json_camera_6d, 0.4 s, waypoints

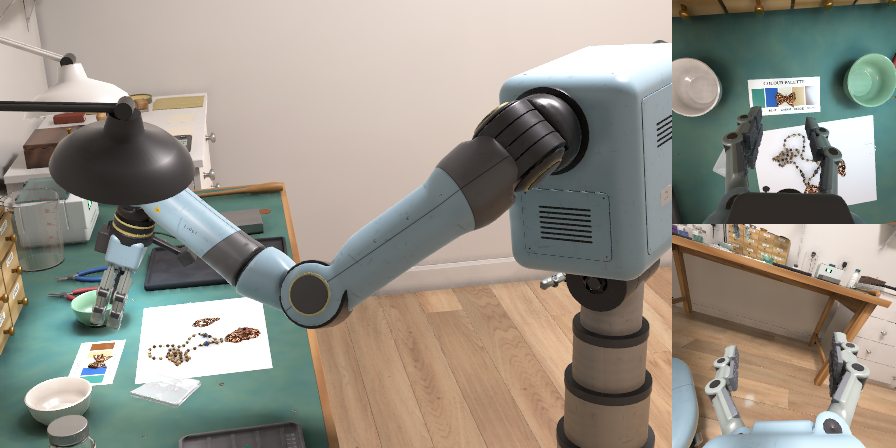R 413 90 2027, -97 18 -13, -22 -59 78, 104. L -359 138 1513, -31 87 39, 3 -40 92, 56. Camera 1497, -6 -93 -35
{"right": {"position": [0.413, 0.090, 2.027], "rotation": [-0.065, -0.786, -0.615, -0.218, -0.590, 0.777], "gripper": 0.104}, "left": {"position": [-0.359, 0.138, 1.513], "rotation": [-0.950, -0.296, -0.099, 0.029, -0.399, 0.916], "gripper": 0.056}}

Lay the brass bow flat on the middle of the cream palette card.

{"done": true}
